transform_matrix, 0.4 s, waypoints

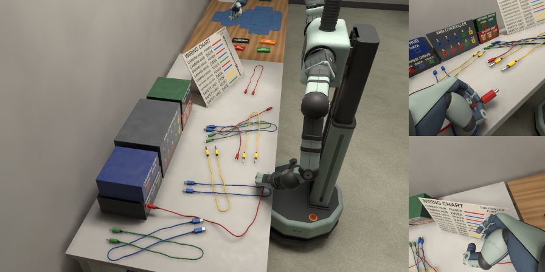R 480 -309 1158, -11 84 -53, 65 -35 -68, 14, tips 14 20 90, 14 58 91, 5 37 62, -8 34 56. L 225 497 817, -7 -50 -87, -99 12 1, 0, tips 14 -30 91, 16 -43 92, 6 -37 57, -8 -34 50. Base. Camera 254 1475 1867, 17 -74 -65, -98 -21 -1
right matrix: 0.755 0.647 -0.108 0.480 0.419 -0.349 0.838 -0.309 0.505 -0.678 -0.535 1.158; gripper: 0.014; thumb: 0.014 0.020 0.090; index: 0.014 0.058 0.091; middle: 0.005 0.037 0.062; ring: -0.008 0.034 0.056
left matrix: -0.094 -0.993 -0.070 0.225 -0.861 0.116 -0.496 0.497 0.500 0.014 -0.866 0.817; gripper: 0.000; thumb: 0.014 -0.030 0.091; index: 0.016 -0.043 0.092; middle: 0.006 -0.037 0.057; ring: -0.008 -0.034 0.050
base: 0.000 0.000 0.000

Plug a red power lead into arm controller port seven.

right matrix: 0.755 0.647 -0.108 0.480 0.419 -0.348 0.839 -0.309 0.505 -0.678 -0.534 1.158; index: 0.014 0.058 0.092; middle: 0.006 0.036 0.063
left matrix: -0.094 -0.993 -0.070 0.225 -0.860 0.116 -0.497 0.496 0.501 0.014 -0.865 0.838; thumb: 0.015 -0.041 0.086; index: 0.018 -0.034 0.086; middle: 0.006 -0.037 0.054; ring: -0.008 -0.035 0.048
